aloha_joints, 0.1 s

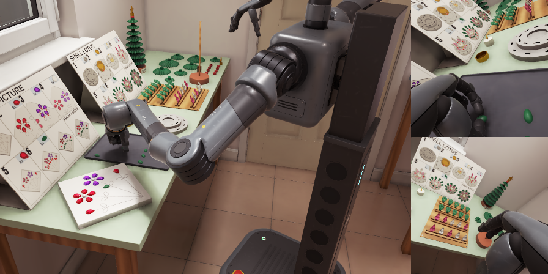R joints 69 131 -55 130 -71 56 -155, 419 -299 1096, 0 1 -100, 100 0 0, 96, tips 17 -13 122, 29 106 123, 6 107 125, -18 107 121. L joints 11 58 -24 107 65 -51 2, 558 275 779, -5 -14 -99, -88 47 -2, 0, tips 17 -34 108, 25 -55 109, 6 -44 70, -13 -41 63. Torso joints 602. Camera -252 1021 1455, 46 -73 -50, -83 -55 3
[0.199, 1.016, -0.411, 1.862, 1.129, -0.894, 0.034, 0.00, 0.017, -0.034, 0.108, 0.025, -0.055, 0.109, 0.006, -0.044, 0.070, -0.013, -0.041, 0.063, 1.200, 2.291, -0.962, 2.263, -1.246, 0.977, -2.714, 1.00, 0.017, -0.013, 0.122, 0.029, 0.106, 0.123, 0.006, 0.107, 0.125, -0.018, 0.107, 0.121, 0.602]

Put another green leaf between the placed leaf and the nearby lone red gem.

[0.171, 1.044, -0.386, 1.879, 1.163, -0.891, 0.008, 0.00, 0.017, -0.036, 0.107, 0.025, -0.054, 0.109, 0.006, -0.044, 0.070, -0.013, -0.041, 0.063, 1.200, 2.291, -0.962, 2.263, -1.247, 0.977, -2.713, 1.00, 0.017, -0.013, 0.122, 0.029, 0.106, 0.124, 0.006, 0.107, 0.125, -0.018, 0.107, 0.121, 0.602]
